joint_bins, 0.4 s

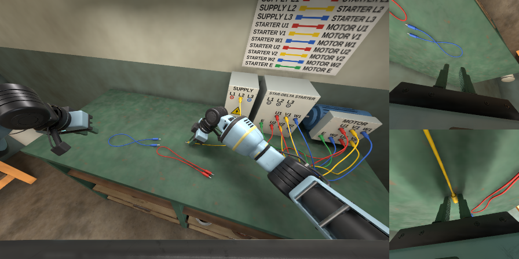R joints 77 8 -52 66 64 -76 -40, 590 16 836, 6 50 -86, -99 16 2, 19. L joints 94 74 -65 123 64 -83 60, 499 378 1008, 49 9 -87, -21 98 -1, 25. Torso joints 435. Base. Head 0 46. Camera 179 0 1347, 70 0 -72, 0 -100 0

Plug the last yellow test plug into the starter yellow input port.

128 128 128 128 128 128 128 1 128 128 128 128 128 128 128 59 128 128 128 128 128 128
